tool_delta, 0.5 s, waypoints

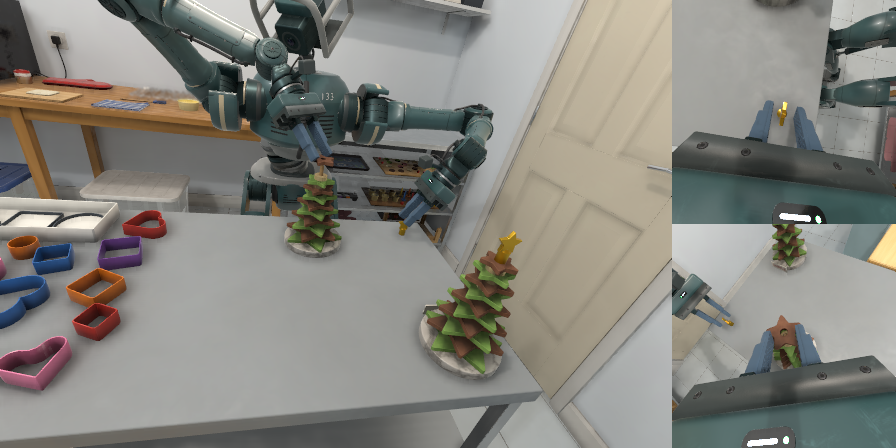R -5 193 614, 57 71 -42, -60 0 -80, 32. L 236 353 693, -50 86 -6, -11 1 99, 30. Base. Camera 1205, 7 50 86, 99 -15 0

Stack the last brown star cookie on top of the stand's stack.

R481500518500500500515 L484501528500500500495 B500500500
